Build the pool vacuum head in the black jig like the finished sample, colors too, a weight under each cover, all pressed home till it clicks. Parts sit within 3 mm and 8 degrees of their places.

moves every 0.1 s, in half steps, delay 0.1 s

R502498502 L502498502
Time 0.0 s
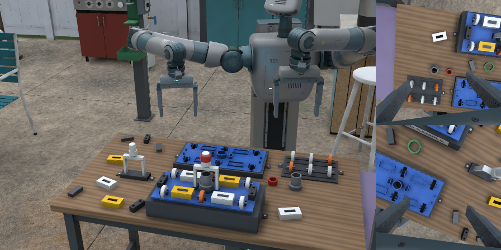C526 R481694670500600500400500502128e439631744 L585668605500600500400500502128e659614647

B497496499
B490487495
B480476490
B470465485
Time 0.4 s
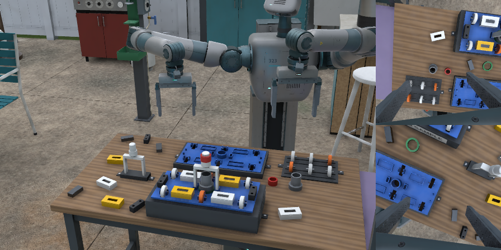C526 R476693675500600501400500503128e434632751 L579668608500600501400500503128e652614650

B464458482
B462455481
B464457482
B469463484
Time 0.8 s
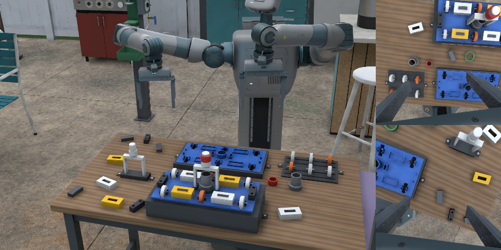C526 R452694699501600500400501509128e416632775 L551667628501600500400501509128e628614664

B478473488
B488486493
hold
hold
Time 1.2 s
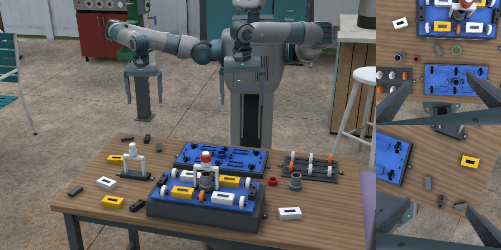C526 R443694709501600500401501511128e409630786 L541668635501600500401501511128e619615670

hold
hold
L494494511
hold
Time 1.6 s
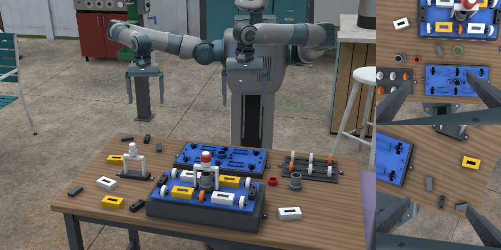C526 R444694708501600500401501511128e409631786 L542668634500600500401500511128e619614669

hold
hold
hold
hold
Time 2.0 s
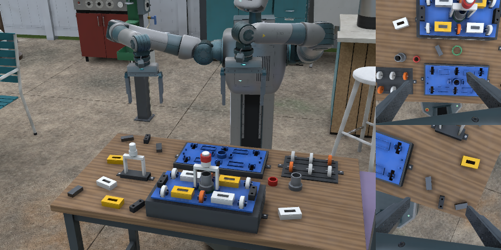C526 R444694708500600500401500511128e409631786 L542668634500600500401500511128e619614669

hold
hold
hold
hold
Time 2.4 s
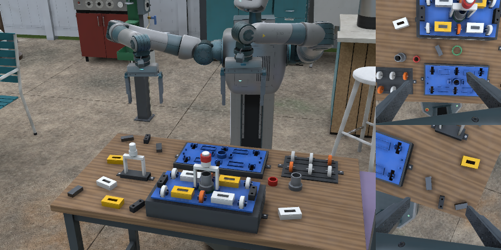C526 R444694708501600500401501511128e409631786 L542668635500600500401500511128e619614669

R502498502
R501500504500502500500
R499504508
R498506510500504498500e497512506
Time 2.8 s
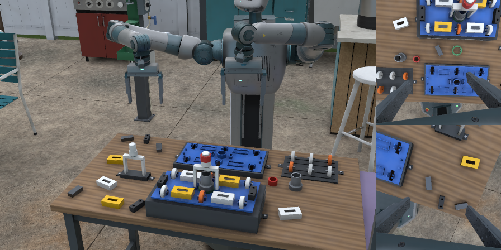C526 R444694709501600500401501512128e409632786 L542668634500600500401500511128e619614669

R498508510500504498500e497514508
R498510512500506498500e496516509
R498512512498506498500e496524509
R498516512498506498500e494530509
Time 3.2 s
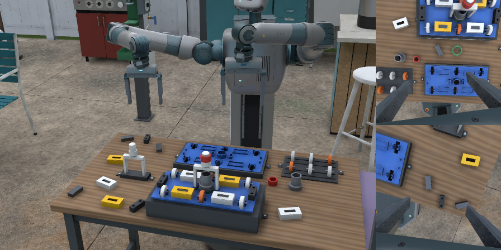C526 R443696710502600500401502515128e408635788 L542668634500600500401500511128e619614669

R500518512498506498500e495532507
R502520513501506496500e493536505
R504522511501506496500e494540501
R507524507501506496500e492546497
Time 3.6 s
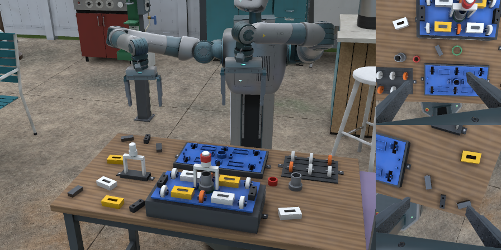C526 R443699711504600500402504518128e407640790 L542668635500600500401500511128e619614669

R509526506501504496500e493548493
R512526502e492552488
R516526501501502496500e493554482
R519524497e492556478
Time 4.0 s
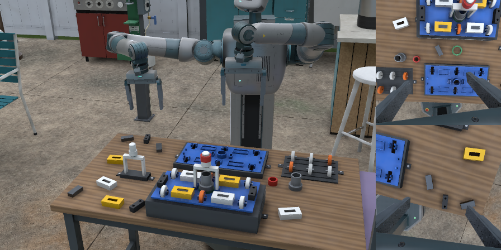C526 R444704712507600500402506520128e406647789 L542668634500600500401500511128e619614669

R521524494e493554474
R524522490e495550471
R527520489500498500500
R527516487e496542465
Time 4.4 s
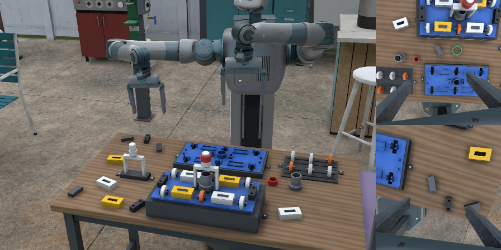C526 R448708710507600500402507520128e406655785 L542668634500600500401500511128e619614669

R527514485500496500500e499536461 Le496500499
R526512482500496502500e499528459 Le494500501
R526510482500494502500e500524457
R528506481499494504500e499522453
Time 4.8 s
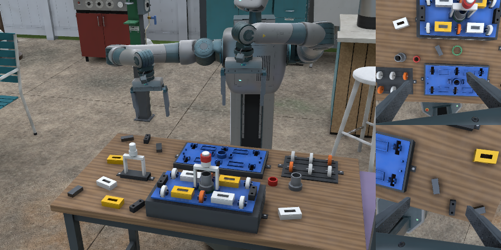C526 R452711707507600500402507518128e405660779 L542668635500600500401500511128e619614669

R526502480499494504500e500514453
R524502482499496506500e500506457
R519500485499496506500
R517498487499496506500
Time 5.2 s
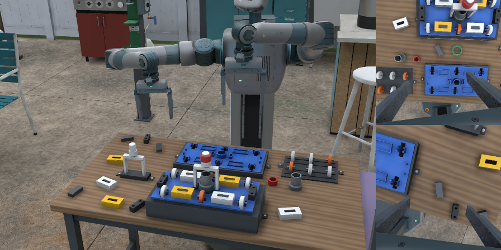C526 R455712704504600500401504515128e406662772 L542668634500600500401500511128e619614670

R514496488499496506500
R512496490499496504500e503500470
R512498492499496504500e502496476
R509496496e503496482
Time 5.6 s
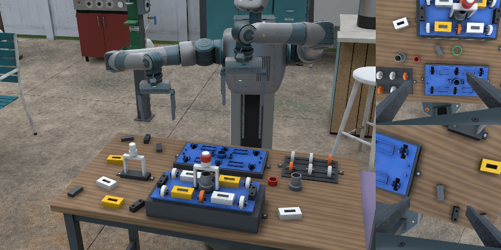C526 R457711702501600500401501513128e406662768 L542668634500600500401500511128e619614670

R507496497500498502500e500496488
R504496499
hold
hold
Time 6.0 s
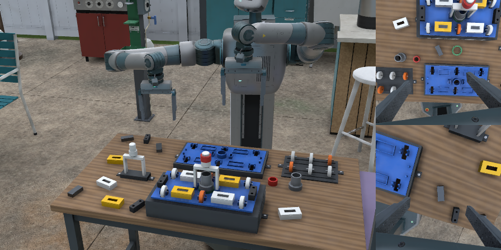C526 R458711701500600500401500512128e406661766 L542668634500600500401500511128e619614670

hold
hold
hold
R506496503
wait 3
R499498506500500502460 L498500502500502500460
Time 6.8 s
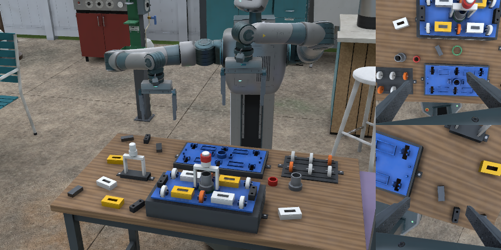C526 R458711701500600500401500512128e406661766 L542668634500600500401500511128e619614670

R486498522500500502460 L476504496500512500460
R469502545500500502460 L447512488500524500460
R448512570500500500460 L418534483500534500500
R435528588500500500461 L402562480498540502500
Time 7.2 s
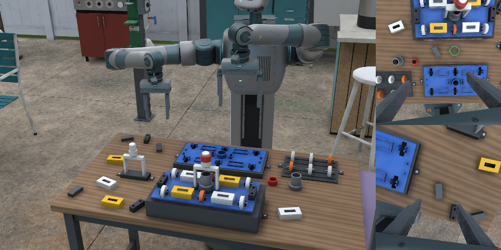C526 R454712707500600500401500512050e405659775 L535670633500600501402500522128e610617670

R430550591 L406592481498542502500
R437570586 L420612481498544502463
R453592567 L440628485498544502500e432584496
R466604551 L452636487498544502500e446582496
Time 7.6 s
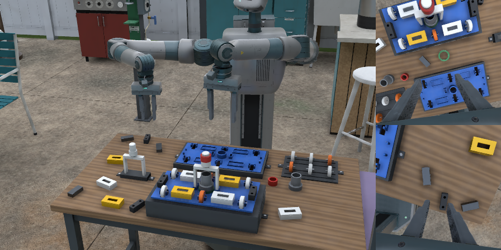C526 R443722721500600500401500512040e407653797 L521687629500600501411500545076e595629670

R480602531 L463640491498544502500e460582495
R489584518 L471642493498544502500e467586494
R496554509 L480644496498544502500e475588493
L486644499500542502500e479594494
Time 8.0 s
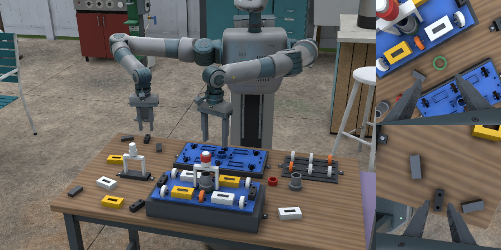C526 R440738725500600500401500512040e408652801 L515711628500600500425500566076e590643669

L492646501500542500500e482594501
L494642501500542500500e479592504
L498626502498542500500e480578507
L500598502498536502500
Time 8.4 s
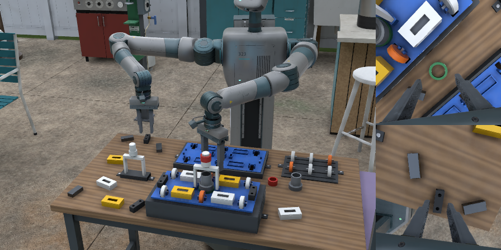C526 R440739725500600500401500512040e408651801 L513735627500600501443500582076e587658668

L500560502498524502500
hold
L502506502500504500500
hold
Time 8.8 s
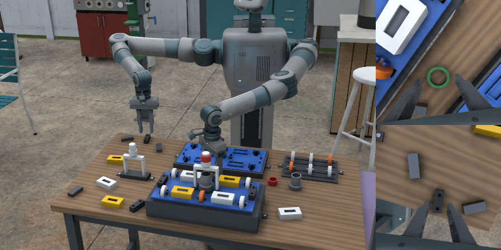C526 R440739725500600500401500512040e408652801 L513742627500600500452500588076e587662669

hold
hold
L502508502
L502520502
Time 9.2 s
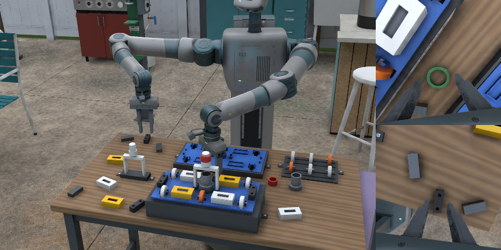C526 R440739725500600500401500512040e408652801 L513743627500600500452500588076e587662669

L502526502
L502526502
L502522500
L502520500
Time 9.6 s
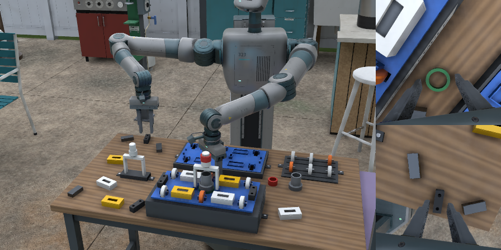C526 R440739725500600500401500512040e408652801 L513747627500600500452500588076e586666669

hold
L504506503
hold
hold
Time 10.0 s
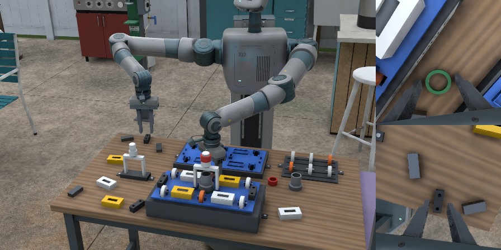C526 R440739725500600500401500512040e408652801 L513749627500600500452500588076e586667670

hold
L502498502
hold
L502498502500500500460
L502498502500500500460
L504498503500500500460
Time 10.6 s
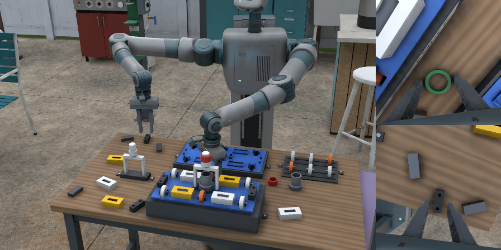C526 R440739725500600500401500512040e408652801 L513749627500600500452500588055e585667670

L504498503500500502490
L504498503500500502490
L502498500500500500490
hold
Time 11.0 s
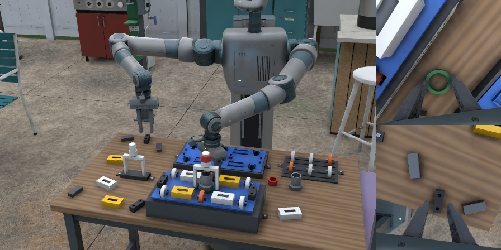C526 R440739725500600500401500512040e408652801 L513749627500600500452500588055e586667669

L502498502
hold
hold
hold
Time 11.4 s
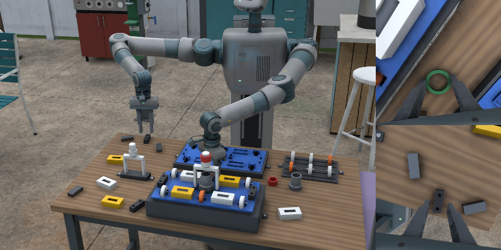C526 R440739725500600500401500512040e408652801 L513749627500600500452500588055e585667670

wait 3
L503496505
L505496505
hold
hold
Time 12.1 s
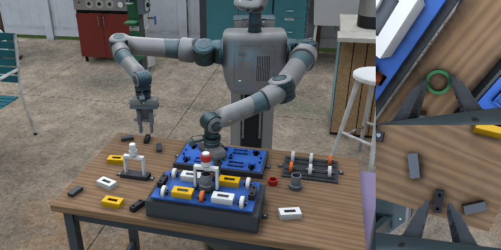C526 R440739725500600500401500512040e408652801 L513749628500600500452500588055e586667669

hold
hold
L502482502
L503462505
L507428516500506502500e519450487
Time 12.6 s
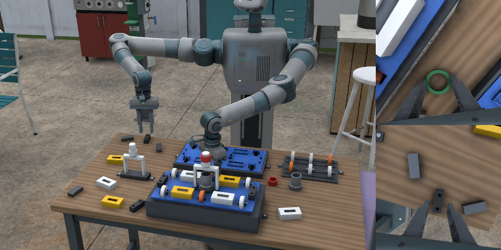C526 R440739725500600500401500512040e408652801 L513748628500600500452500588055e586666669

L512406535500512500500e535438484
Re498502498 L522410567500516500500e557434478
L530432603500518500500e568440476
L539464629500518500500
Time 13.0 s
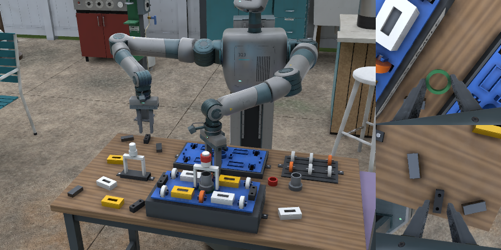C526 R440739725500600500401500512040e408652801 L515735634500600500458500591055e596655665

L543484642502520500500
L544494646504520499500
L543500642504520499500e538488491
L535510618502518498500e525494495
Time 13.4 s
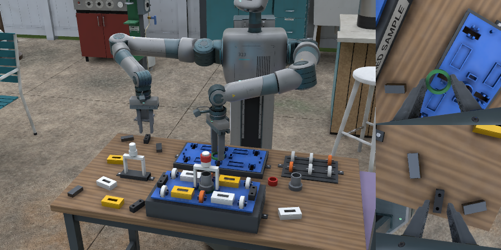C526 R440739725500600500401500512040e408652801 L521732656499600499468501595055e606650662

L526520590502516498500e515504497
L517520552e502510498
L509514526502506500500
hold
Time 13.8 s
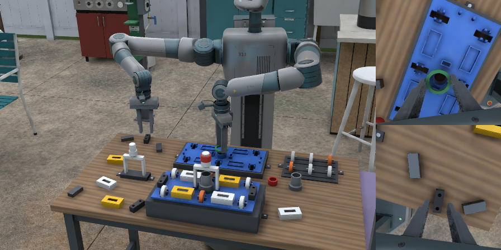C526 R440739725500600500401500512040e408652801 L525734670500600500476500597055e608650662

hold
hold
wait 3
L500498500
hold
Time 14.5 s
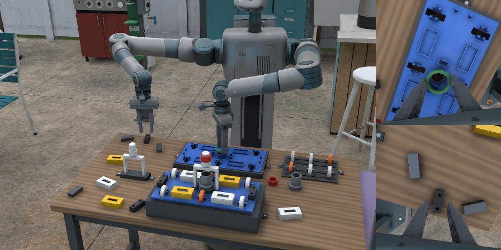C526 R440739725500600500401500512040e408652801 L525735671500600500477500597055e609650662

hold
hold
R502510500 L502506500
R502522500 L502512500
R502536500 L502518500
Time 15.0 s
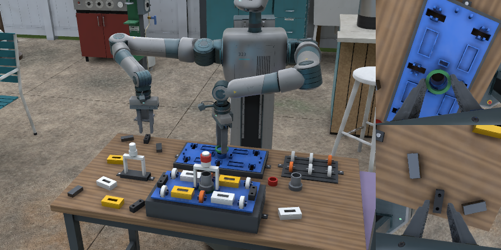C526 R440740725500600500401500512040e408652800 L525735671500600500477500597055e608651662

R502544500 L500520500
R502540502 L502522500
R502530502 L502522502
R502516502 L502524502
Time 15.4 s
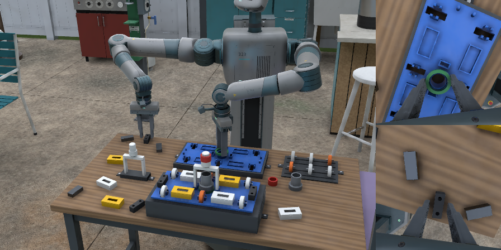C526 R440747724500600500401500512040e407653798 L525739670500600500477500597055e608654662

L502524502
R502500500
hold
hold
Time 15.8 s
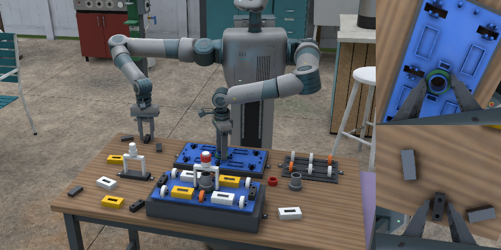C526 R440748725500600500401500512040e407653798 L525743670500600500477500597055e608656662

hold
R502498502500500500460 L504500501500500500513
hold
hold
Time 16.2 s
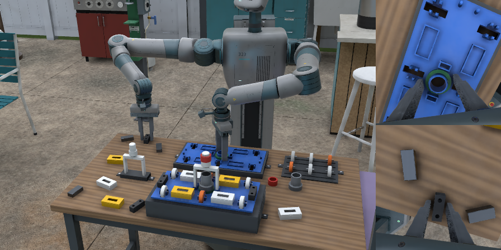C526 R440748725500600500401500512021e407653798 L525743670500600500477500597068e608656662

L502498502
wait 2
R502482500 L502478502
R505464497 L502456500
R524440482500504500500 L502440500
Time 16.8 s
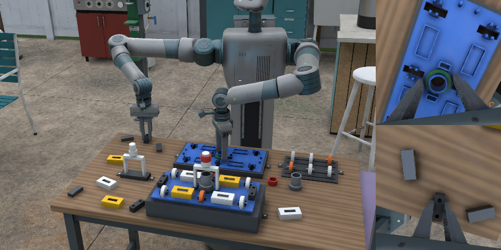C526 R440746724500600500401500512021e407653799 L525741670500600500477500597068e608654662

R545426464500506500500 L508436501500498500500e502458502
R572430438500508500500 L532444502500488500500
R591444417500508500500 L563454499500474500500
R605462405500510500500 L594470495500462500500
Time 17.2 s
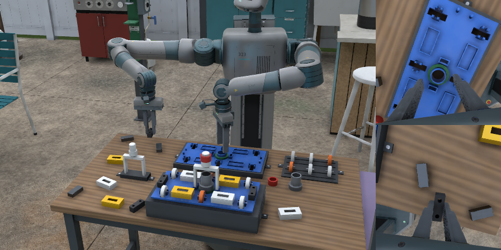C526 R449736716500600500401500516021e406658788 L529731670500600500471500596068e612648661

R610474400500510500500 L616484491500456500500
R612484401500510500500e518558324 L625494486500454500500e615486493
R612490403500510500500e532550325 L627498483500452500500e616488499
R612494403498510500500 L625498474500452498500e617490503
